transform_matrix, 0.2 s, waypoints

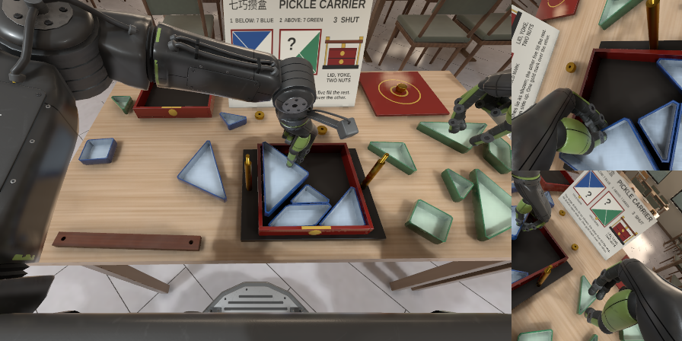R 369 -369 220, -1 0 -100, 92 38 -1, 18, tips 14 30 124, 23 63 126, 6 64 125, -10 40 66, -21 39 59. L 421 -90 70, -23 23 -95, -73 60 32, 0, tips 15 -40 125, 25 -53 126, 7 -54 125, -10 -43 56, -22 -42 51. Base. Head 0 55. Camera 94 -3 500, 57 0 -82, 0 -100 0
right matrix: -0.383 0.924 -0.007 0.369 0.924 0.383 -0.003 -0.369 0.000 -0.007 -1.000 0.220; gripper: 0.018; thumb: 0.014 0.030 0.124; index: 0.023 0.063 0.126; middle: 0.006 0.064 0.125; ring: -0.010 0.040 0.066; little: -0.021 0.039 0.059
left matrix: -0.646 -0.729 -0.228 0.421 -0.763 0.604 0.230 -0.090 -0.030 0.322 -0.946 0.070; gripper: 0.000; thumb: 0.015 -0.040 0.125; index: 0.025 -0.053 0.126; middle: 0.007 -0.054 0.125; ring: -0.010 -0.043 0.056; little: -0.022 -0.042 0.051
base: 0.000 0.000 0.000
head: 0.000 0.961

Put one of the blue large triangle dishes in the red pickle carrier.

right matrix: -0.383 0.924 -0.006 0.369 0.924 0.383 -0.003 -0.369 -0.001 -0.007 -1.000 0.220; little: -0.021 0.039 0.058
left matrix: -0.642 -0.731 -0.231 0.419 -0.766 0.600 0.230 -0.089 -0.030 0.325 -0.945 0.056; thumb: 0.019 -0.063 0.115; index: 0.021 -0.042 0.121; middle: 0.006 -0.045 0.120; little: -0.021 -0.041 0.051
